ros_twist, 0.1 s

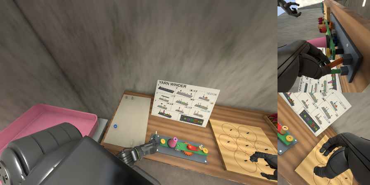R 403 -371 213, 1 0 -100, 91 43 1, 33, tips 12 16 104, 20 62 105, 5 62 105, -9 34 55, -18 33 50. L 320 51 70, 82 8 -57, -27 93 -26, 1, tips 13 -32 104, 20 -46 105, 6 -46 106, -8 -36 47, -18 -35 43. Base. Camera 121 38 699, 61 34 -72, 49 -87 0

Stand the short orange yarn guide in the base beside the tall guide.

right_twist: {linear: {x: 0.000, y: 0.000, z: 0.000}, angular: {x: 0.00, y: 0.00, z: 0.00}}
right_gripper: {position: 0.034}
right_thumb: {thumb_x: 0.000, thumb_y: 0.000, thumb_z: 0.000}
right_index: {index_x: 0.000, index_y: 0.000, index_z: 0.000}
right_middle: {middle_x: 0.000, middle_y: 0.000, middle_z: 0.000}
right_ring: {ring_x: 0.000, ring_y: 0.000, ring_z: 0.000}
right_little: {little_x: 0.000, little_y: 0.000, little_z: 0.000}
left_twist: {linear: {x: -0.001, y: -0.026, z: -0.009}, angular: {x: 0.46, y: -0.10, z: -0.01}}
left_gripper: {position: 0.000}
left_thumb: {thumb_x: 0.000, thumb_y: 0.000, thumb_z: 0.000}
left_index: {index_x: 0.000, index_y: 0.000, index_z: 0.000}
left_middle: {middle_x: 0.000, middle_y: 0.000, middle_z: 0.000}
left_ring: {ring_x: 0.000, ring_y: 0.000, ring_z: 0.000}
left_little: {little_x: 0.000, little_y: 0.000, little_z: 0.000}
cmd_vel: {linear: {x: 0.000, y: 0.000}, angular: {z: 0.00}}
